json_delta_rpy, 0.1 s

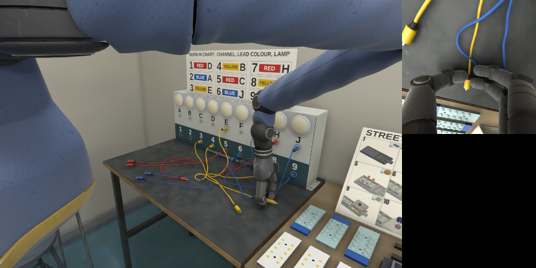R 609 -481 2, -2 -12 -99, 98 -19 1, 8, tips 0 -15 158, 15 18 156, -15 13 160. Base. Camera -148 -495 511, 89 30 -33, 32 -95 -1

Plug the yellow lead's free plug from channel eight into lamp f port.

{"arm": {"grip": 0.00, "thumb": {"thumb_x": 0.0, "thumb_y": 1.9, "thumb_z": -0.6}, "index": {"index_x": 0.0, "index_y": -2.4, "index_z": -0.2}, "middle": {"middle_x": 0.0, "middle_y": -1.1, "middle_z": -0.4}}}
